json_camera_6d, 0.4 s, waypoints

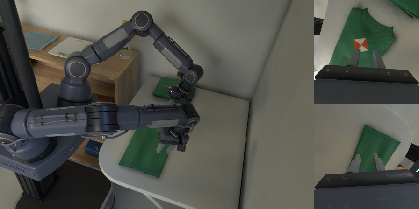R 28 186 1072, -36 66 66, -92 -15 -36, 35. L 77 15 1279, -37 66 66, 92 15 36, 35. Base. Camera 1684, 8 -76 -65
{"right": {"position": [0.028, 0.186, 1.072], "rotation": [0.144, 0.735, -0.663, -0.921, -0.146, -0.361], "gripper": 0.035}, "left": {"position": [0.077, 0.015, 1.279], "rotation": [-0.142, -0.741, 0.656, 0.920, 0.145, 0.364], "gripper": 0.035}, "base": [0.000, 0.000, 0.000]}

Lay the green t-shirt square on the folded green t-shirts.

{"right": {"position": [0.034, 0.162, 1.099], "rotation": [0.396, 0.734, -0.552, -0.851, 0.069, -0.520], "gripper": 0.038}, "left": {"position": [0.042, 0.027, 1.257], "rotation": [-0.401, -0.735, 0.547, 0.849, -0.073, 0.524], "gripper": 0.038}, "base": [0.000, 0.000, 0.000]}
